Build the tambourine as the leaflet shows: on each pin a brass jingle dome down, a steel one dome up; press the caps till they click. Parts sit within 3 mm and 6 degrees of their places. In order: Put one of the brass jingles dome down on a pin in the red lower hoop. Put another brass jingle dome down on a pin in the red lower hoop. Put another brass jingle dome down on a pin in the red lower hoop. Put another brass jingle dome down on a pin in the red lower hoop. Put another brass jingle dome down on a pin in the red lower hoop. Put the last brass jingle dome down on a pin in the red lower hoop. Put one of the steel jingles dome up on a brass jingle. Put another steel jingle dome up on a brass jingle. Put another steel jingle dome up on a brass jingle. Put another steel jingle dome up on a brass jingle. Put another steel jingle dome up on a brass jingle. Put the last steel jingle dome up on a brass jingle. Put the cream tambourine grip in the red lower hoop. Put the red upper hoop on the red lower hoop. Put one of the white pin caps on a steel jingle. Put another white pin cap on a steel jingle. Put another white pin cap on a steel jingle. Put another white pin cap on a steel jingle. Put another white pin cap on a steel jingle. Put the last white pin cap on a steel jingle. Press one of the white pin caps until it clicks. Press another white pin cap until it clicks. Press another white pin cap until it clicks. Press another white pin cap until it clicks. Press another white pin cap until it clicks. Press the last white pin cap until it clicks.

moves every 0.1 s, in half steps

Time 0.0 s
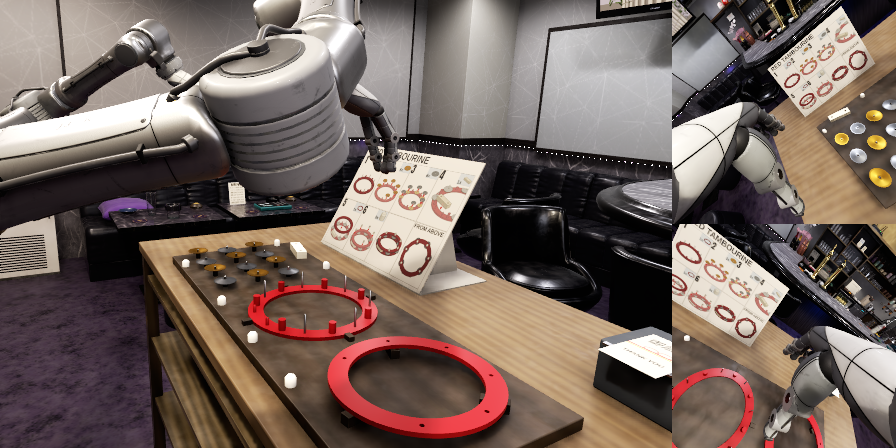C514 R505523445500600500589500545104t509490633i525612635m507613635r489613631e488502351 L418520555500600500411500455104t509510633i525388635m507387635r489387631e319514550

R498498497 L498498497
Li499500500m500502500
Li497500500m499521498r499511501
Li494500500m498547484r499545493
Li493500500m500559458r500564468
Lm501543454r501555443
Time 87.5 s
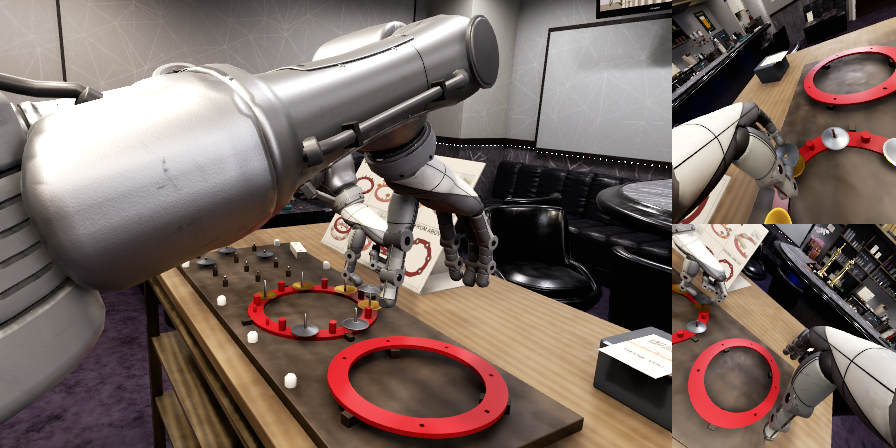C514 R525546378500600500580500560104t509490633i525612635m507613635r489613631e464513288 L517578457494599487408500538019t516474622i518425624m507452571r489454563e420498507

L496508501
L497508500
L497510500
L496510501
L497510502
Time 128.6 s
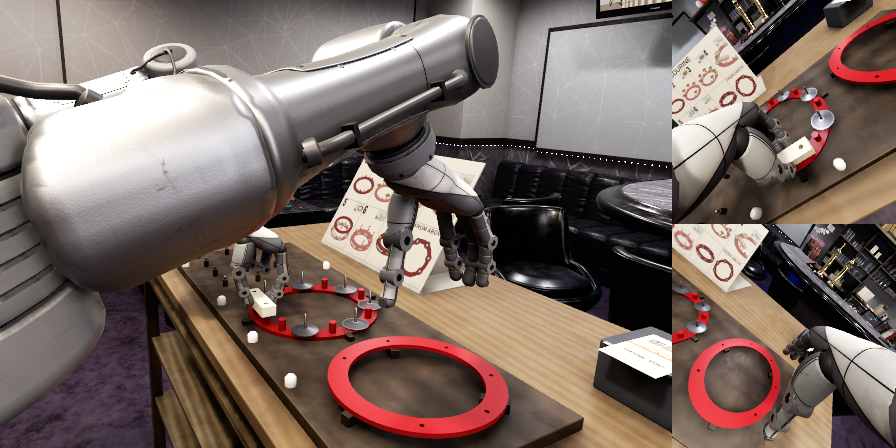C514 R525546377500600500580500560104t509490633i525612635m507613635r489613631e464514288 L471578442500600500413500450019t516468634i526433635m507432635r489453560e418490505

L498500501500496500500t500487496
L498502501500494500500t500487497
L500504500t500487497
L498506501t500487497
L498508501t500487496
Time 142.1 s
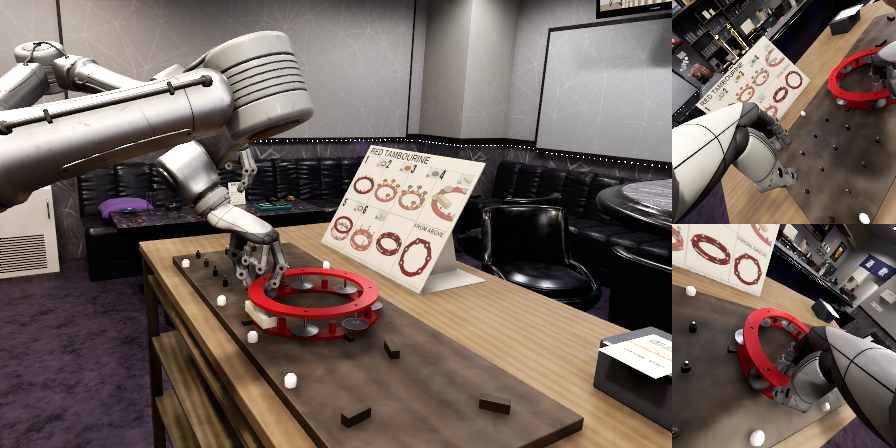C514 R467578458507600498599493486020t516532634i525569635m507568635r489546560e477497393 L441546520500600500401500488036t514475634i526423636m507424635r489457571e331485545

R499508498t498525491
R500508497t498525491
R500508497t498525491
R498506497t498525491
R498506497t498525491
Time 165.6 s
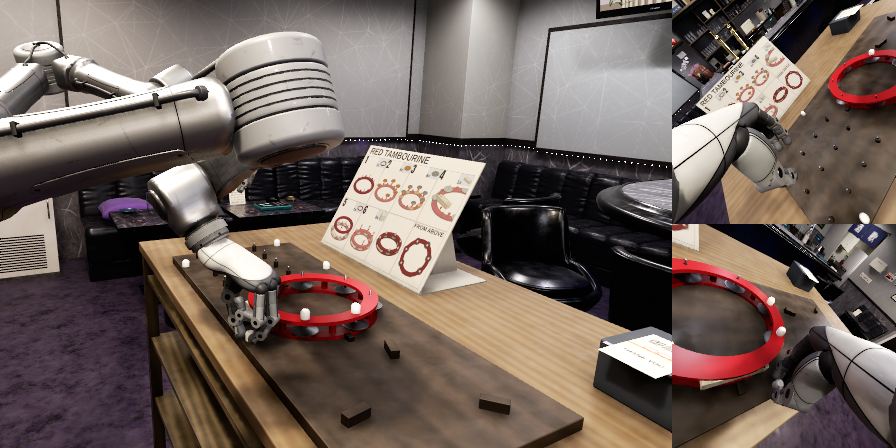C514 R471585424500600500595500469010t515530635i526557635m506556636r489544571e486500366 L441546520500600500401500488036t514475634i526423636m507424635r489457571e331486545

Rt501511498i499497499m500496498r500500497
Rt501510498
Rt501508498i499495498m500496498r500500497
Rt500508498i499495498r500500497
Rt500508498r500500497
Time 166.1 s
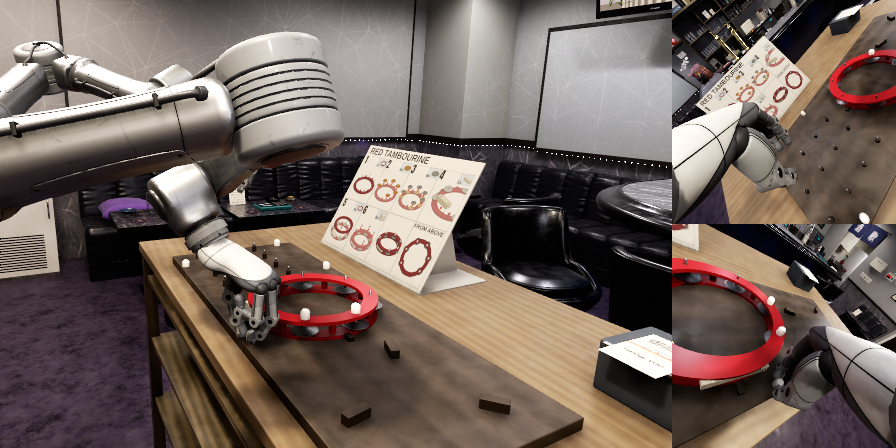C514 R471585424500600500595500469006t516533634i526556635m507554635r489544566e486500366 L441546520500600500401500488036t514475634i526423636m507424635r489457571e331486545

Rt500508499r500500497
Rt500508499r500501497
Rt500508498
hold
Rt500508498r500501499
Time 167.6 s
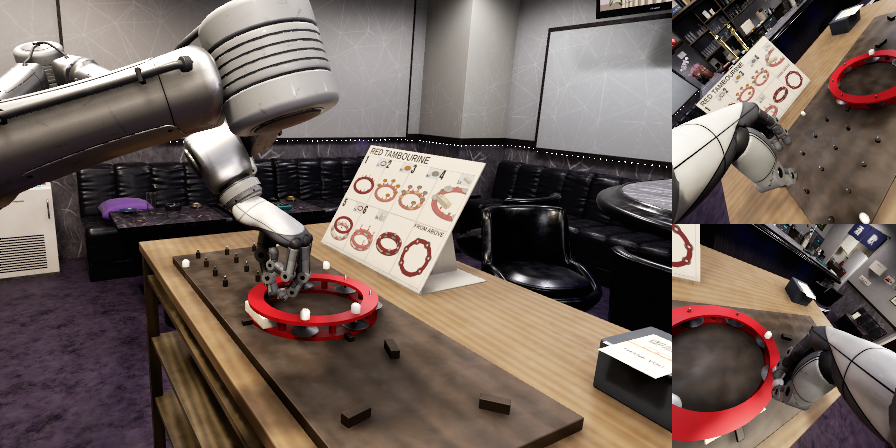C514 R484570433499600499595500468006t516533635i526557635m507554635r489545562e484493363 L441546520500600500401500488036t514475634i526423636m507424635r489457571e331486545

R593498561t500508498
R594498563t500508498
R593498561t500508498m500497499
R592500559t500508498
R586504554t500508498
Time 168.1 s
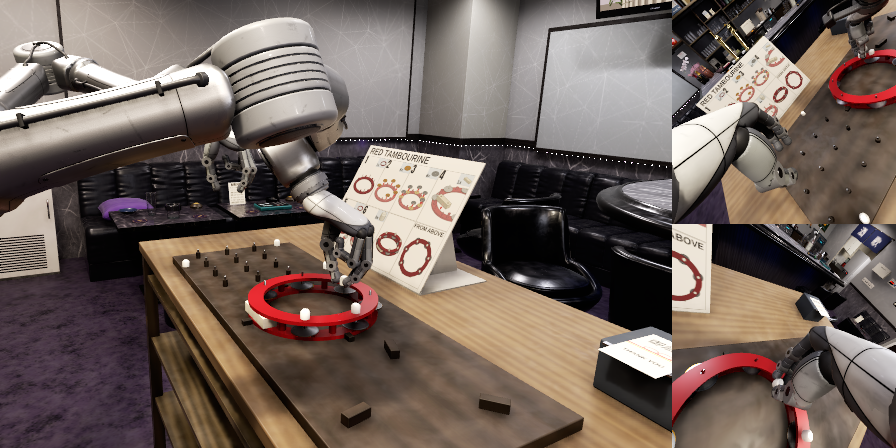C514 R508571449499600499595501468006t516533635i526557636m507555636r489545562e484496372 L441546520500600500401500488036t514475634i526423636m507424635r489457571e331486545

R573508546t500508498
R551512533t500508498
R531518519t500508498
R516518508t500508498m499496498
Rt500508498
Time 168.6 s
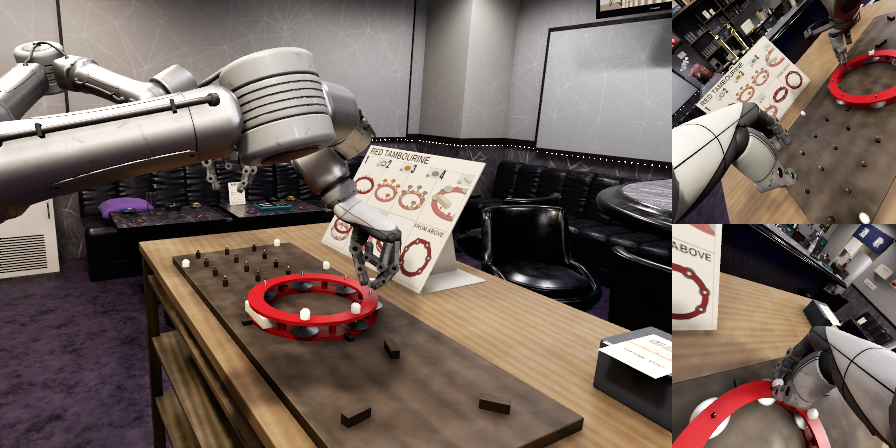C514 R519574456500600500595500468006t516533635i526557636m507555635r489545562e484502380 L441546520500600500401500488036t514475634i526423636m507424635r489457571e331486545

Rt500508498
Rt500508498
Rt500508498
R496498498t500508498
R493500497t500508498
R492502499t500508498m500497499
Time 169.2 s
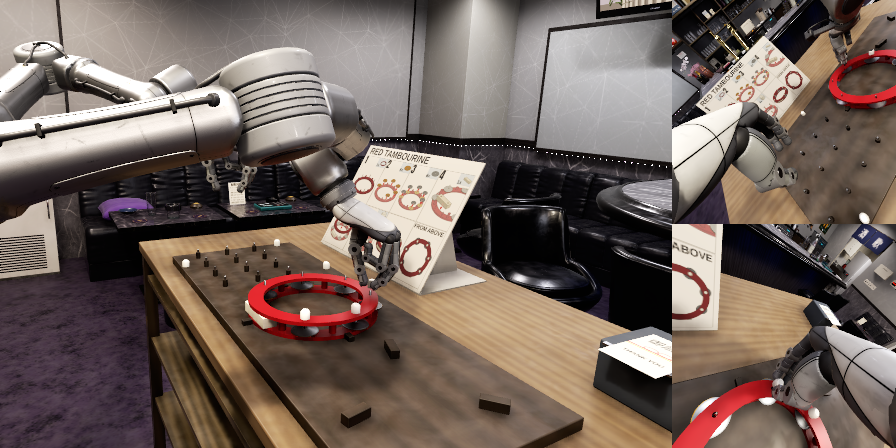C514 R518575456500600500595500469006t516533635i526557636m506554635r489545562e484502380 L441546520500600500401500488036t514475634i526423636m507424635r489457571e331486545

R494504499t500508498
R498506497t499508498
R500506497t499508498
R500506497t499508498
R498506497t499508498
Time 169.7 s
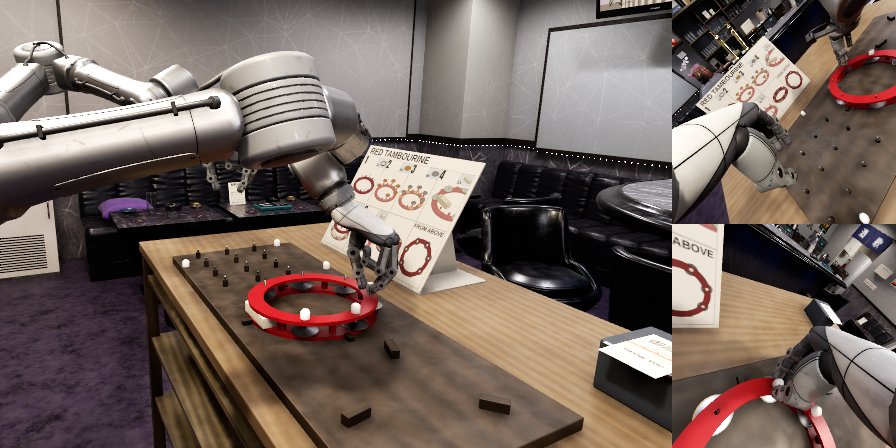C514 R518576456500600500595500469006t516533635i526557636m507554636r489545562e484503380 L441546520500600500401500488036t514475634i526423636m507424635r489457571e331486545

R498504497t499508498m500497498
Rt499508498
R499500498t499506498
Rt499505499i499497499m500498499
Rt499505499r500500501
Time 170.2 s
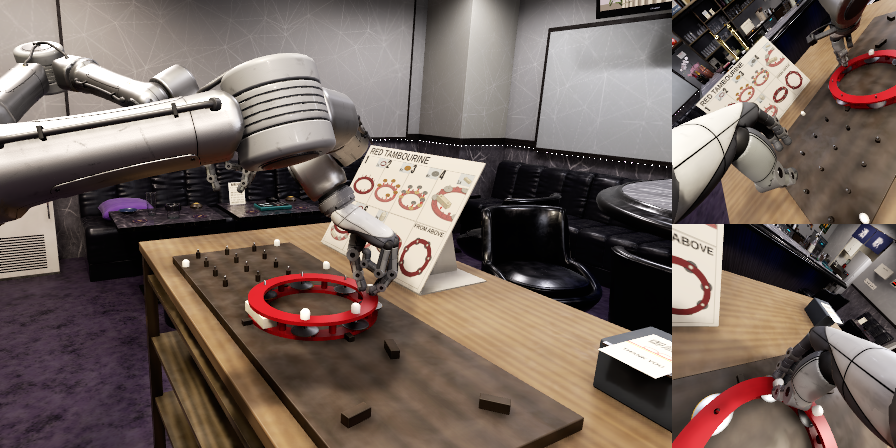C514 R518577456500600500595500469006t516533634i526557636m507555635r489545562e484503380 L441546520500600500401500488036t514475634i526423636m507424635r489457571e331486545

Rt499503499i500498499m500499499 L501494502t500497500i499505500m500503500
Rt500501500i500499500m500499500r500500499 L505490506t500499500i499502500m500501500
Rt500499500i500501500m500501500r500500499 L516490523500502500500t500494499i499504499m500503499r500500499
L530494545500506500500t500499500i500502500m500502500r500500501
Rt500499500i500501500m500501500 L542498566500508500500t500499500i500502500m500501500r501500500
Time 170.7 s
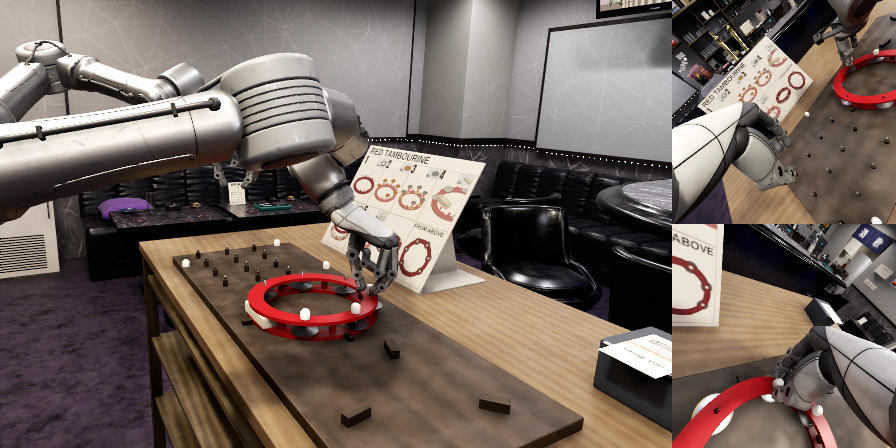C514 R518577456500600500595500469009t515532635i526558636m507556636r489545562e484503380 L445544526500600500400500490028t515471633i525427635m507427635r489457571e333485545

Rt500499500i500501500m500501500 L549498578502510499500t500495499i500504499m500503499r500500499
Rt499496500i500506500m500506500r500500501 L551500581502510499500t500499501i501500500m500501501r500500499e550498501
Rt499494499i500513500m500514499r500499505 L550504580502512499500t500497500i500502500m500502500e553500501
R498490497t499493500i500513500m500519499r500499506 L546520571502512499500t500503501i500498501m500499501r500500501e557508504
R498476497t500497500m500512500r500499506 L538546559502512499500t500501500i500499500
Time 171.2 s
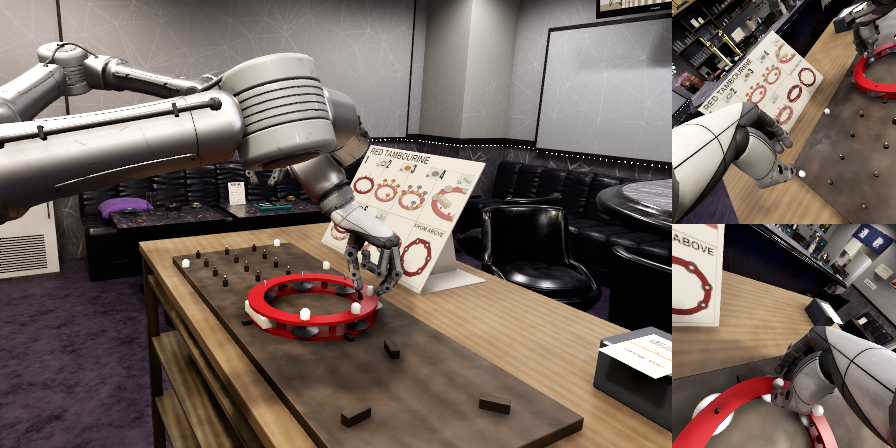C514 R518577456500600500595500469027t515526634i526569636m507569635r489544566e484503380 L458547546500600500400500500024t515469634i525429635m507429635r489457571e344486545

R499460488500496500500m500504500r500499504 L527572545502512499500
R501448470500490500500t500502500m500498501r500499503 L518588532502512499500
R505444445500482500500t501503499m500498500 L511594519502512499500
R507446421501474502500t501503500 L506596508502510499500e534540510
R509452407501468502500r500500501 L504586502502508499500e529534506
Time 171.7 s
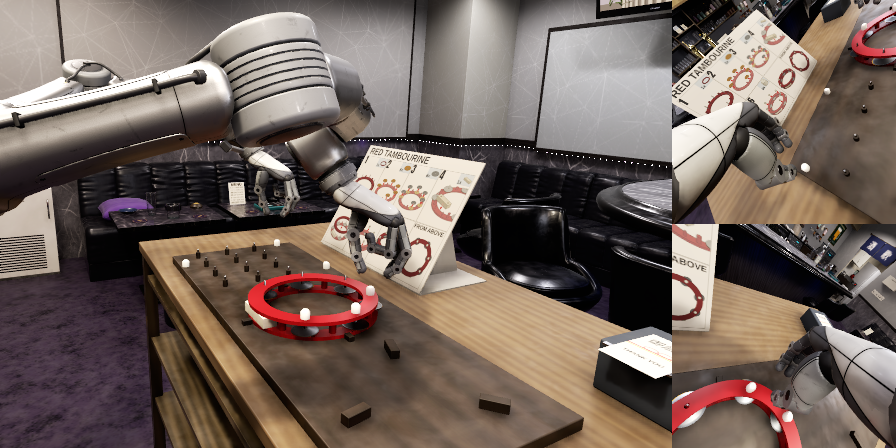C514 R518565447500600500598500480029t515528634i526573636m507572635r489543571e485495366 L463569555499600500401500511027t515471634i526428635m507428635r489457571e354495548

R509460400500468500500 L502564499502506499500e524528505
R510464397498466501500t500501500 L499544498e515522504
R508466398498466501500 L497526500e511512502
R510470397501466502500 L498514497
R510472397501466502500
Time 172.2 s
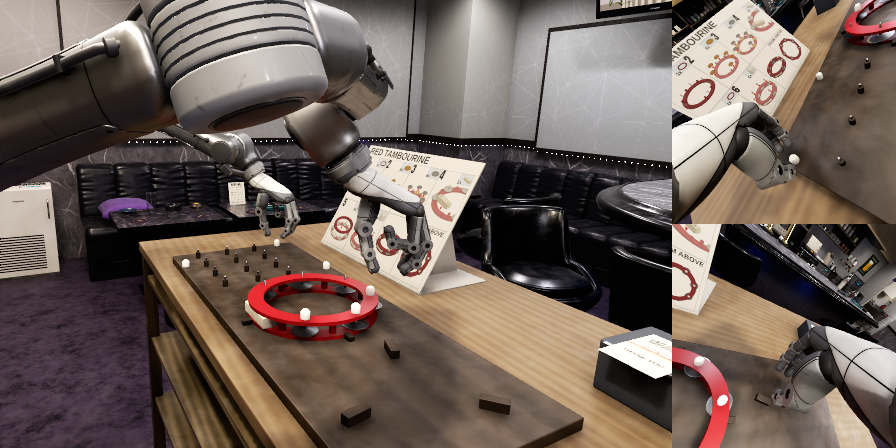C514 R521556421501600500599499511027t515529634i526573636m507572635r489543571e482491332 L463580555500600500401500514027t515471634i526428635m507428635r489457571e356499549

R510474397498464501500
R510476397498464501500
R510476397501466502500
R508476395501466502500
R508478401501466502500 L499498498500502500500
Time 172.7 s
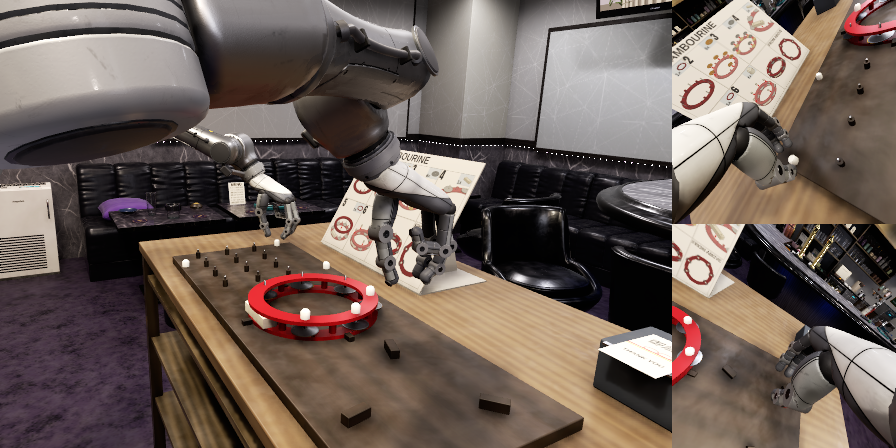C514 R524549395500600500591500542027t515529634i526573636m507572635r489543571e469494302 L463580555500600500401500514027t515471634i526428635m507428635r489457571e356499549

R509482410501470502500
R507486428500476500500
R504488448500482500500
R502492469500488500500
R499496486
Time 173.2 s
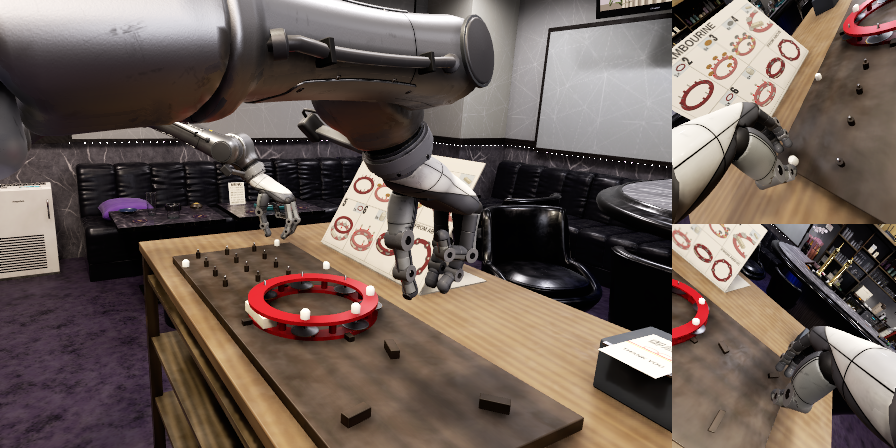C514 R525546378501600500580499560027t515529634i526573636m507572635r489543571e459496289 L463580555500600500401500515027t515471634i526428635m507428635r489457571e357500549

hold
hold
L497498500
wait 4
L500512500
L503522500
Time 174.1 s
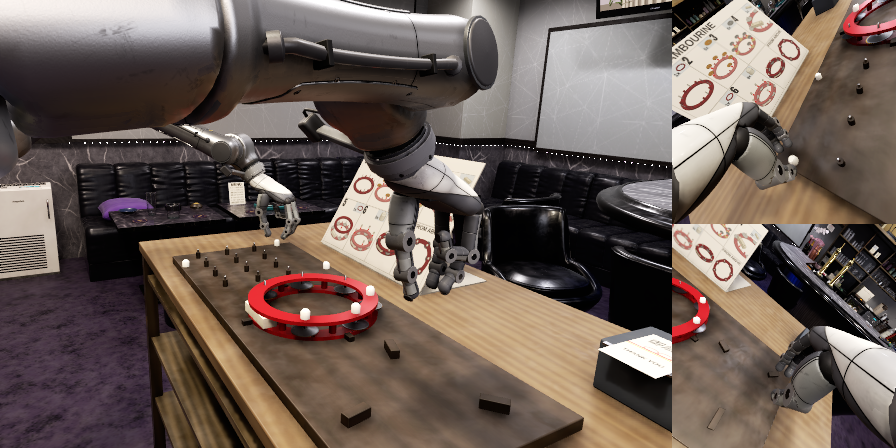C514 R525546377500600500580500560027t515529634i526573636m507572635r489543571e459496288 L464581555500600500401500515027t515471634i526428635m507428635r489457571e357500549

L500524500
L498514501
L497506500
R497498500
hold
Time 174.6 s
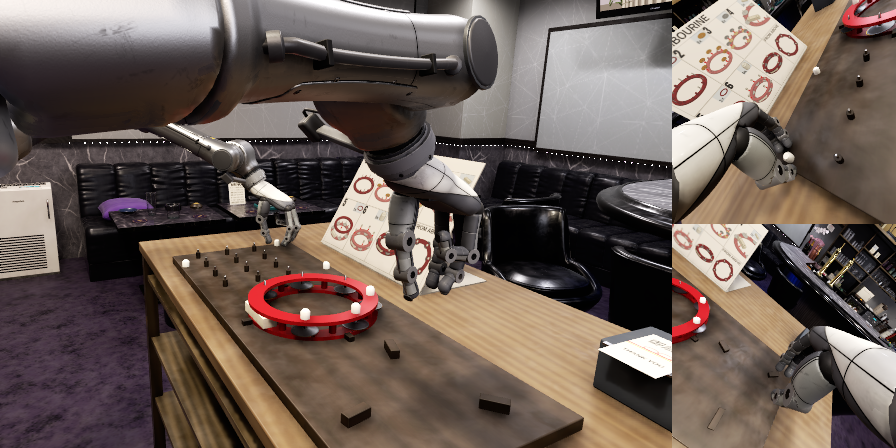C514 R525546377500600500580500560027t515529634i526573636m507572635r489543571e459496288 L464585555500600500401500515027t515471634i526428635m507428635r489457571e358502549

hold
L499500498t500497500i500503500m500504500
L499502498t501495500i500505500m500505500
Lm500505500
Lt501495500i500505500m500506500
Lt501495500i500505500m500506500
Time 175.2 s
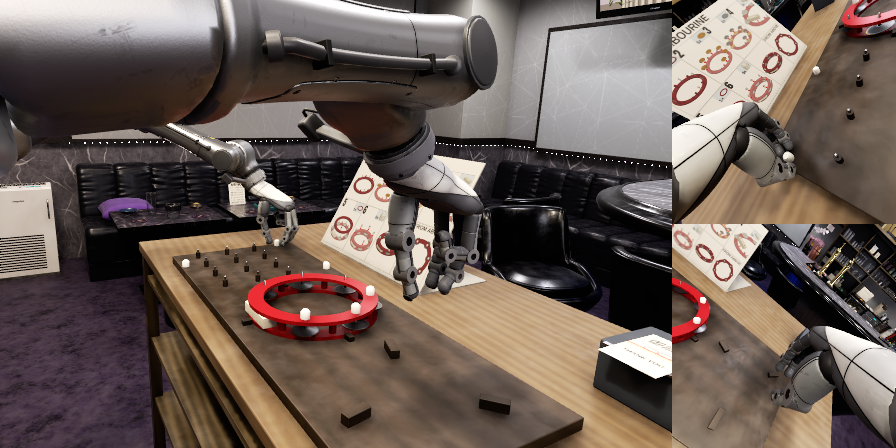C514 R525546377500600500580500560027t515529634i526573636m507572635r489543571e459496288 L464585555500600500401500515018t515468635i526434635m507434636r489457571e358502549

Lt501495500i500505500m500506500
Lt501493500i500505500m500506500
Lt501492499i500505500m500506500
Lt502491499i500505500m500506500
Lt502490499i500506500
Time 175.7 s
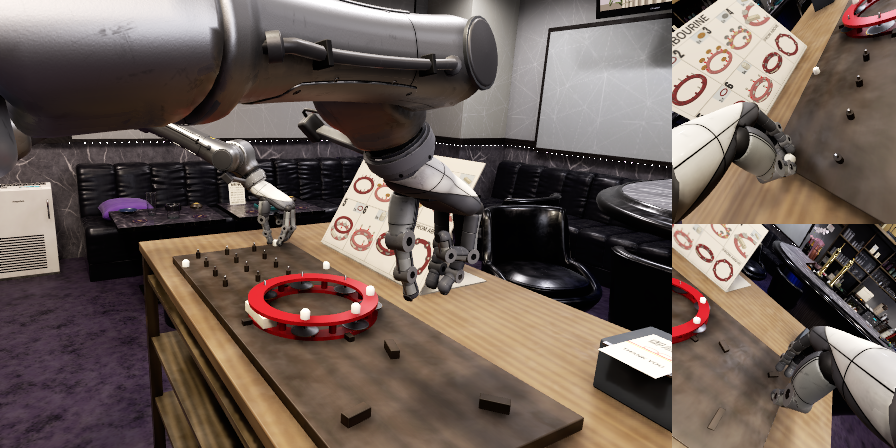C514 R525546377500600500580500560027t515529634i526573636m507572635r489543571e459496289 L464585555500600500401499515009t516466636i526441636m507443636r489457571e358502549

Lt501492498i499501499m500502499
Lt502488496i499502498m499503497r500500498
L499502498t502487496r500500497
L499494498t502487497i499505499m499504499r500500497
L499480498t501489498m500505499r500500497
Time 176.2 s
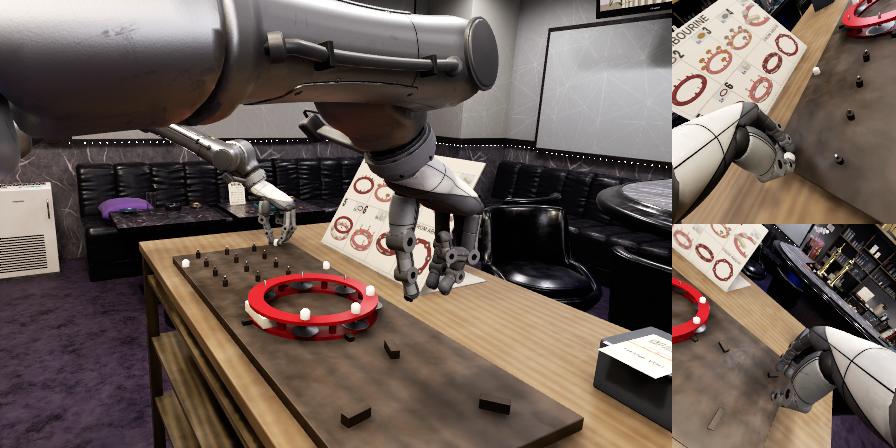C514 R526546377500600500580500560027t515529634i526573636m507572635r489543571e459496289 L464585555500600500401500515005t516463635i526439636m506442636r489456568e358502549

L499462496t501490498i498507498r500500497
L499448488
L504442475t501490497m500505497r500500497
R497498500 L510446459t501489497r500499497e507470490
L517460438t501489497i499506498
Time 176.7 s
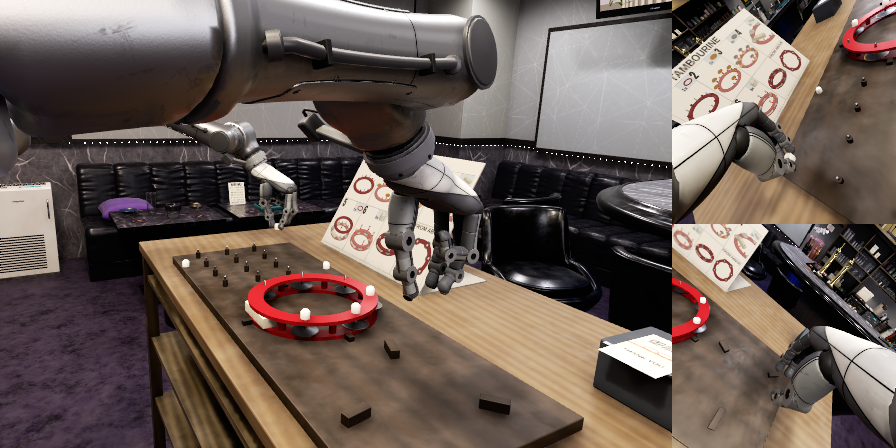C514 R525546377500600500580500560027t515529634i526573636m507572635r489543571e459496288 L466572549500600500401500515006t516464635i526440636m507443636r489456564e356497548

L522476418t501489497r500499498
L527488404t501489497m499504498r500499498
L526496400t500489497e539486486
L527498394t500489497e547486483
L527498394t500489497
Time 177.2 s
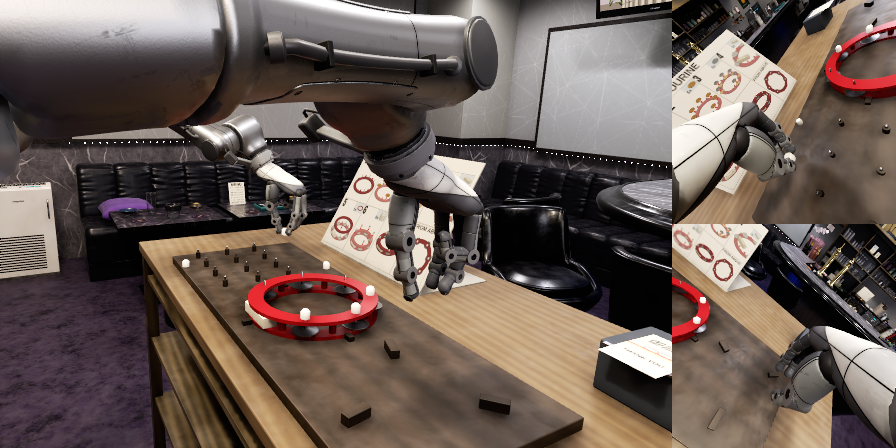C514 R525546377500600500580500560027t515529634i526573636m507572635r489543571e459496289 L473570523500600501401500515005t516463635i526440636m507443636r489455562e364492545

L527500394t500489497
L528500396t500489497
L528500396t500490497e559502480
L527498397t500490497e563502474
Re504494505 L525500398t500490497i498507498e565506473
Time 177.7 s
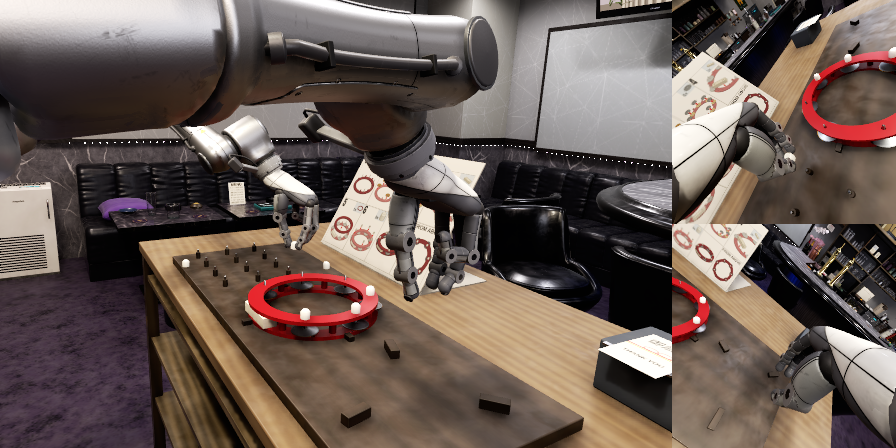C514 R525546377500600500580500560027t515529634i526573636m507572635r489543571e459496289 L481570496499600501401499514005t516463635i526440636m507443636r489455562e379491540

L524502404t500490497e563510472
L522506418t500490497e559512472
L517510434t500490497e550514477
L510514456t500489497e536516484
L504518478499500498500t500489497e523516491
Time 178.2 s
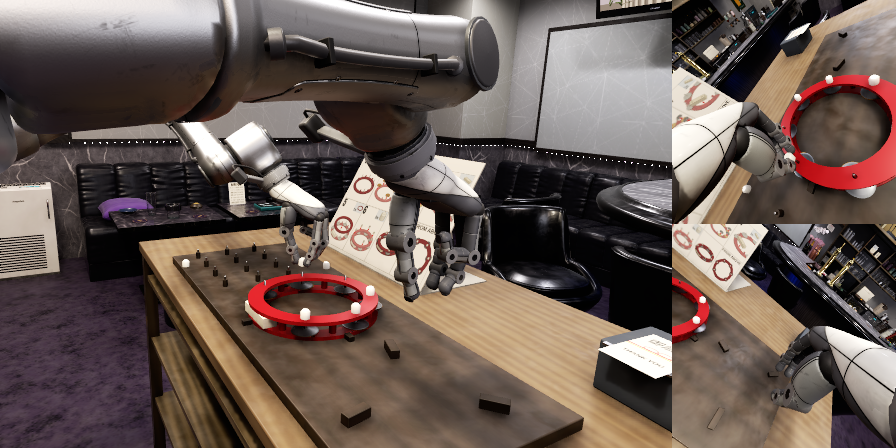C514 R525546377500600500580500560027t515529634i526573636m507572635r489543571e458496289 L486573479499600501401499514005t516464635i526441636m507444635r489455562e392494533

L500512493t499490497e510514497
Lt499490497
L497498500t499490497
Lt499490497
Lt499490497
L497500502t499490497
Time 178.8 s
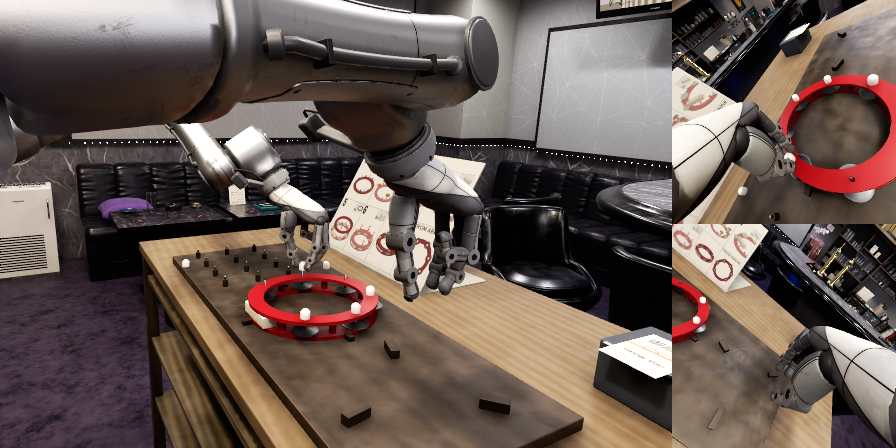C514 R525546377500600500580500560027t515529634i526573636m507572635r489543571e458496289 L486574478500600500401500514005t516464635i526441636m507444635r489455562e393495533

L495502504t499490497m500503499
L495504504t499490497
L497504502t499490497
L497506502t499490497
L497506500t498490497
